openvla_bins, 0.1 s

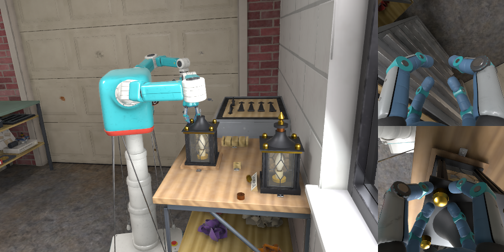R 14 -32 1562, 6 95 30, 74 16 -65, 32, tips 0 -23 123, 23 0 123, 0 23 123, -23 0 123. L -26 -211 2049, 5 95 31, -100 3 8, 33, tips 0 23 123, 23 0 123, 0 -23 123, -23 0 123. Base. Camera 645, -6 -95 -30

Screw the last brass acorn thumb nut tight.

128 128 128 125 87 114 66 128 128 128 128 128 128 128 128 128 128 128 128 128 128 128 128 128 128 67 128 128 128 128 128 128 128 128 128 128 128 128 128 128 128
